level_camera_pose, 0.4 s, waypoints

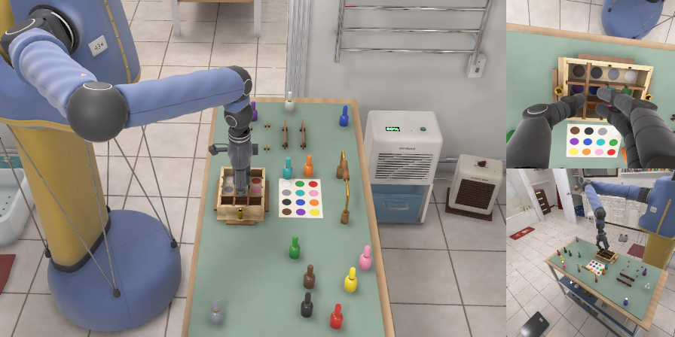R -35 1218 1330, 1 100 6, 0 -6 100, 18, tips 0 -21 177, 15 20 178, -15 20 178. Base. Camera 1309, 0 66 75, 100 0 0
R491804583501600506500494600018t500500500i500500500m500500500 B500500500

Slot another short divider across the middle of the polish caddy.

R502801606501600504459496591020t500499500i500501500m500501500
